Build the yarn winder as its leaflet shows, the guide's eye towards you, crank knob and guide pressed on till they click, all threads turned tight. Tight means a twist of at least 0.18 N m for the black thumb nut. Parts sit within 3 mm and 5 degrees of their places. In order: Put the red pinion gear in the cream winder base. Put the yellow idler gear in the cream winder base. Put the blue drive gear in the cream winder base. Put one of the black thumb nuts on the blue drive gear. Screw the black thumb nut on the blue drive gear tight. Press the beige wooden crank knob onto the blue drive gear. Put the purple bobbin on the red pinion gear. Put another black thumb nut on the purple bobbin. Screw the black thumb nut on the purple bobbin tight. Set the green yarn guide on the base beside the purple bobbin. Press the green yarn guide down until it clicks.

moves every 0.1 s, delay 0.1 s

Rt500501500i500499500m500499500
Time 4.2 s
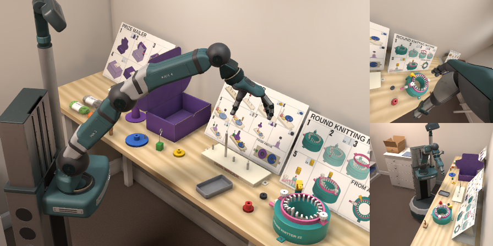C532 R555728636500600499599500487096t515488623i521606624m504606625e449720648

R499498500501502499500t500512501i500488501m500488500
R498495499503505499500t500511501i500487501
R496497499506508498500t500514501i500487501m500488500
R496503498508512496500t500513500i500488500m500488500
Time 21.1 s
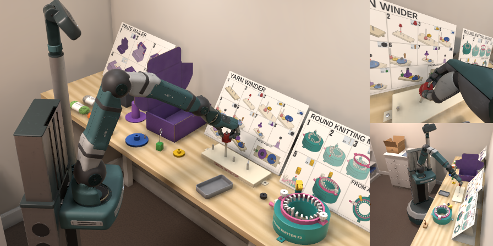C532 R543799711500592539600500499018t515528624i522562625m504560625e445709652

R500536500
R500528499t502516495i499489497
R500519499
R500511499
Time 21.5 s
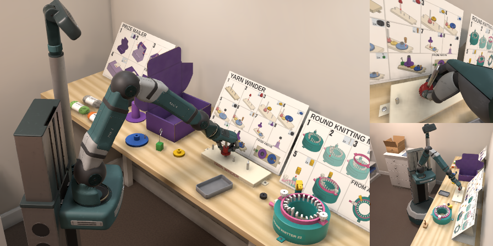C532 R543813711500592539600500499018t515528624i522562625m504560625e452713656

R500506500
R500502500
hold
hold
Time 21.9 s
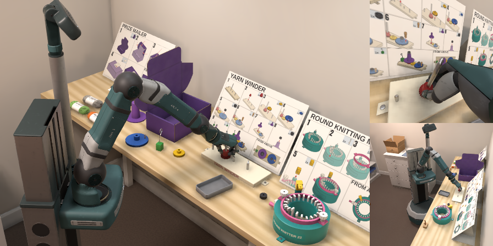C532 R543817711500592539600500499018t516528624i522562626m504560625e453714657

Rt501508498i499494498m500498499
Rt500499500i500499500m500499500
Rt500498500i500502500m500502500
Rt500496500i500504500m500505500
Rt500491500i500513500m500512500
Ri500511499m500511500
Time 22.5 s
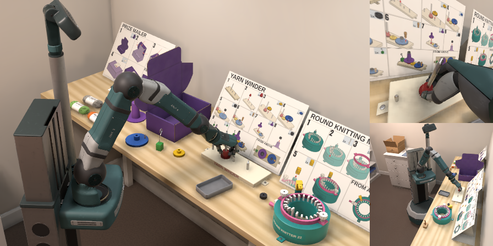C532 R543817711500592539600500499022t516526624i522563626m504561625e453714657

Rt499497500i500507499
hold
Ri500499500
hold
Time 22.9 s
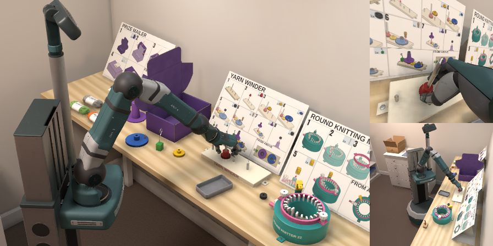C532 R543817711500592539600500499039t515520624i522574625m504573625e453714657

R500494501499499500500
R500482503499498500500
R499472509497495499500
R497468520495490498500
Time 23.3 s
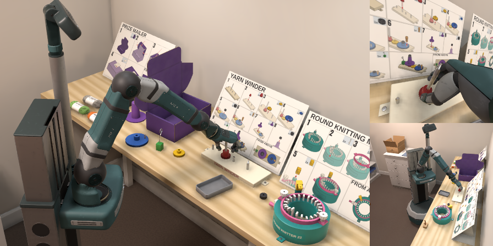C532 R543812712500593538600500502038t515520624i522573625m504573625e452713656

R494472527493487498500
R489480527491485498500
R482490523491484498500
R473500518492484497500
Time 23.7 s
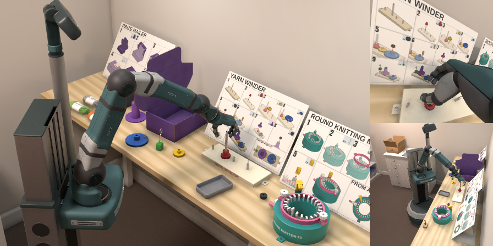C532 R539801722496596526597498522038t515520624i522573625m504573625e448711657

R465506513493484497500
R457510507493484497500
R452510503493484497500
R449507500493484498500
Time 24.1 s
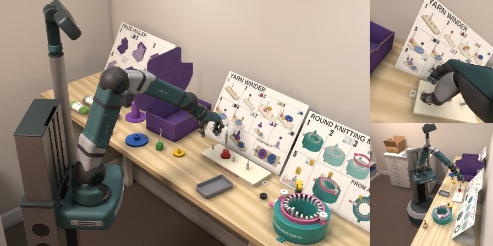C532 R526804726496599516590497543038t515520624i522573625m504573625e442709656

R449504498493484498500
R450502497493484498500
R457501498494486498500
R467504499496489499500
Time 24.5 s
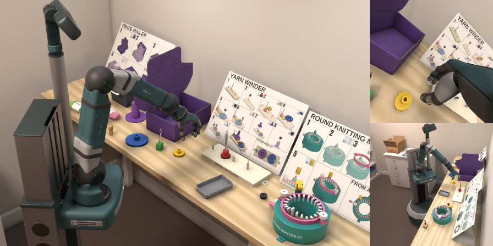C532 R502806724499600503575499566038t515520624i522573625m504573625e431706651

R479506500498494500500
R490505500499497500500
R496504501
hold
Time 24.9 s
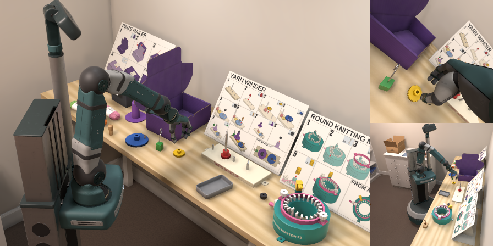C532 R495808723501600500569500572038t515520624i522573625m504573625e427705648

hold
hold
R499513500t500504500i500497500m500496500
R499527501t500505499i499498500m500499500
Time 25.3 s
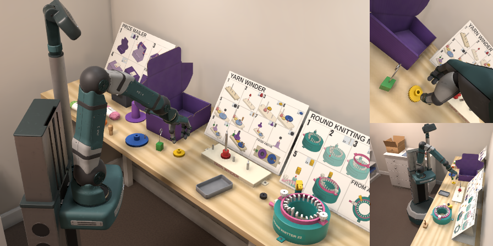C532 R495809723500600500569500572038t515520624i522573625m504573625e427705648

R499530502t500503500i500497500m500497500
R499526501t500505499i500497500m500499500
R499517500t500499500i500501500m500501500
R500509500500500500500t500505499i500496499m500498500
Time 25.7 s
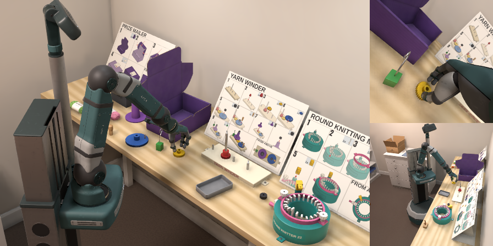C532 R494821724500600500569500572029t515525624i521569625m504570625e433707654

Rt500499500i499500500m500499500
R500501499i500500501
Ri500502501
Rt500498501
Rt500503501i500493500m500496501
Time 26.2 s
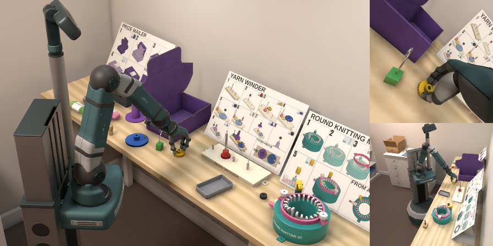C532 R494822724500600500569500572029t515525624i521570626m504569625e434707656

Rm500496500
Rt500505500i500493499m500495500
Rt500506500i500493500m500494500
Ri500494500
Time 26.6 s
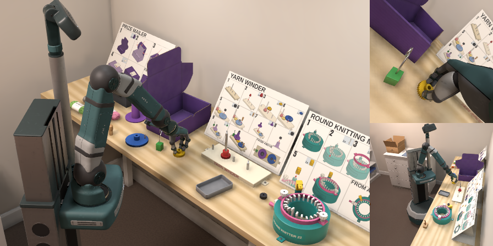C532 R494822724500600500569500572020t515529625i521562625m504565625e434707656

Rt500505500i500495500m500495500
Rt500500499i500498500m500494500
Ri500499499
Rt500505498i500496498m500499499
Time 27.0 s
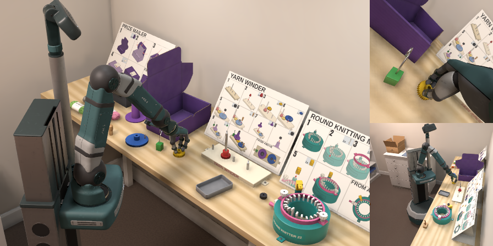C532 R494822724500600500569500572014t515530625i521559626m504559626e434707656

Rt501512498i500493498m500500499
R500498500t501514497i500493498m500500498
R501486499t501512497i499493498m500498498
R505473496500502500500t501510497m500496498
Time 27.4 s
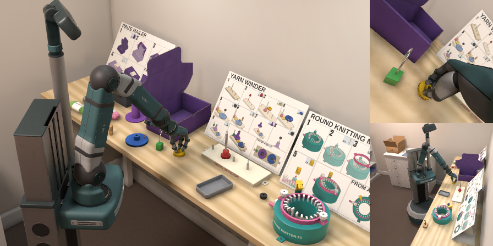C532 R494822724500600500569500572011t515533624i522558626m504561625e434707655

R515467487500505500500i499492497
R526469478500508500500
R535477469500511500500t502511497i499491497
R540486464500513500500t502513496
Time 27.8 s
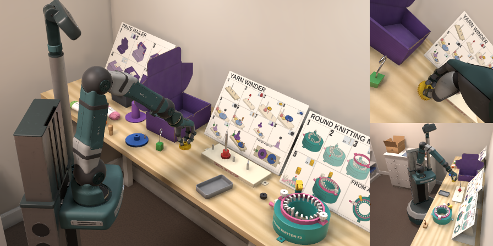C532 R502808717500600500576500565011t515532624i521557625m504560625e429705648

R544492463500513500500t502514496i499491497m500495499
R546495464499513500500
R549494467499512500500m500495498
R551492472500510499500
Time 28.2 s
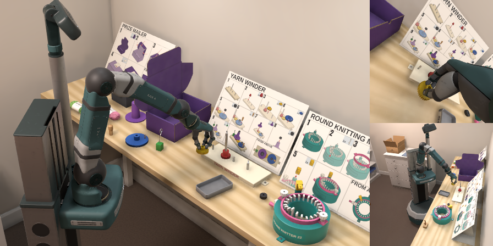C532 R518805704499600500586500551011t515533624i521557626m504560626e432705647

R553489485500507499500
R552487498500504499500
R545494509
R534504514
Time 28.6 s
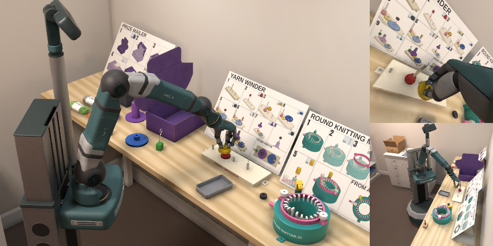C532 R542800699500600500591500541011t515533624i521557626m504560625e444709650

R521515513500499499500
R511521508
R504518503
R501511501
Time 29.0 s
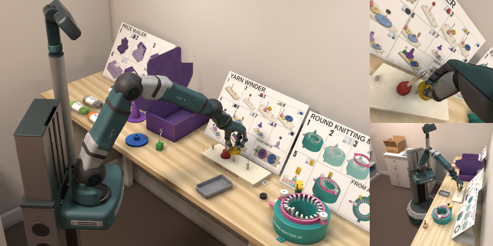C532 R550806704500600500591500542011t515533624i521557626m504560625e454714655

R499505500500500500500
hold
R500499500
hold
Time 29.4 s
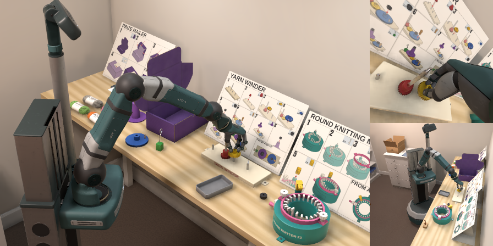C532 R550808704500600500591500542011t515533624i521557626m504560625e455714656

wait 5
R500501500
R499503501
R499505502
R500505501
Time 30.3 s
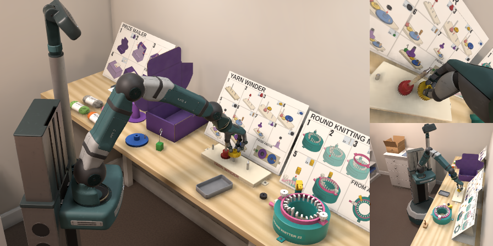C532 R550809705500600500591500542011t515533624i521557626m504560625e455715656

R500504501
R499504501500499500500
R499505500
R500504500500500500500t501513496i499490496
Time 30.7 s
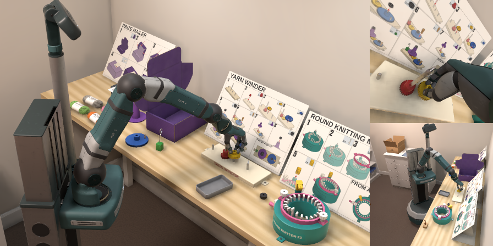C532 R550811705500600500591500543011t515533624i521557626m504560625e456715656

R500504500
R500504500
R500505500
R500505499
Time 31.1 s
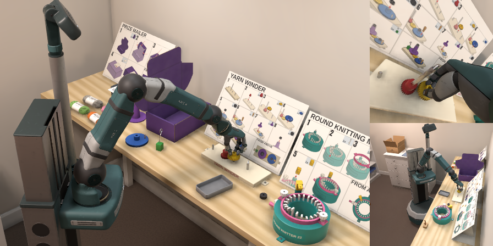C532 R550813705500600500591500543011t514533624i520557625m504560625e457716657

R500505499
R500505500
R500505500
R500504500
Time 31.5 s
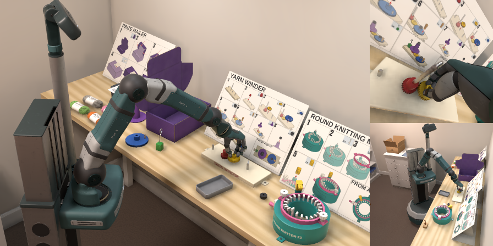C532 R550815705500600500591500543011t514533624i520557625m504560625e458716657

R500504499
R499505499
R499504500
R500502500
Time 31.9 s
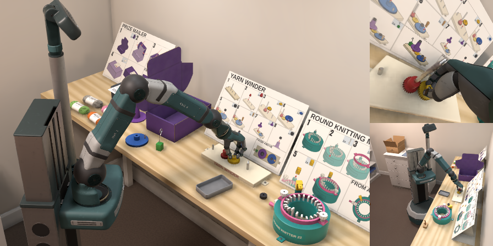C532 R550817705500600500591500542011t514533624i520557625m504560625e459717658

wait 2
Rt501507498i500495498m500498499
Rt500501500i500500501m500500501
Rt500498500i500502500m500502500
Rt500496500i500504500m500504500
Rt500490500i500513499m500511499
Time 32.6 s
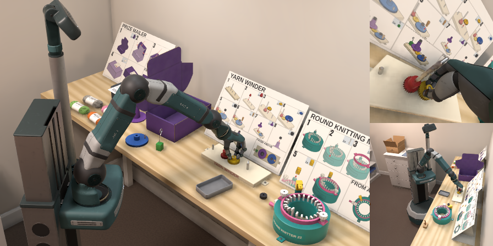C532 R550818705500600500591500543014t514531625i521559626m504561626e459717658

Rt501488500i500516499m500512500
Rt501491500i500511500m500508500
Rt501497500i500504500
Rt500501500
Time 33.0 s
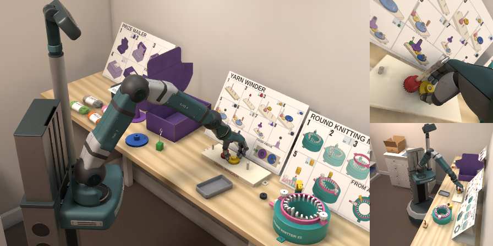C532 R550818705500600500591500543038t515520624i521573625m504572625e459717658

hold
R500493500
R500480500
R497466502
R494456505500499500500
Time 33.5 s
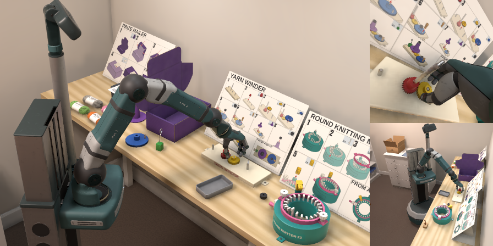C532 R550816705500600500591500543036t515521625i521572625m504572625e457716657

R490452510500498500500
R483454516501497500500
R476461522501496501500
R470469528501494501500
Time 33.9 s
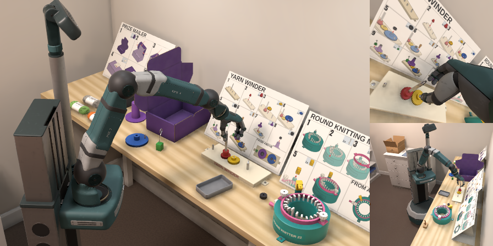C532 R546794709500600501589499545036t515521625i521572625m504572625e448711654

R466478531501493501500
R461486533502493501500
R458494533502493501500
R457499533502493502500
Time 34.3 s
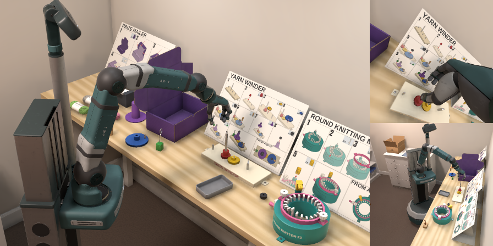C532 R531784722499600503584499554036t515521625i521572625m504572625e439708653

R455503531502493502500
R453507527502493502500
R451510522502493502500
R449514517502493502500
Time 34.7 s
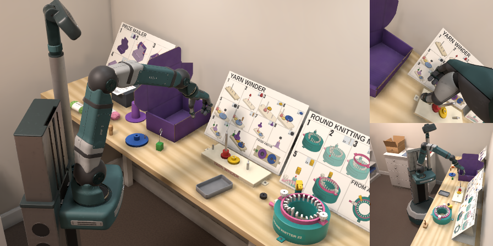C532 R512785734497600505578499562036t515521625i521572625m504572625e432706652

R449515511503494502500
R449516504503495502500
R448517501502495503500
R448517500502495503500
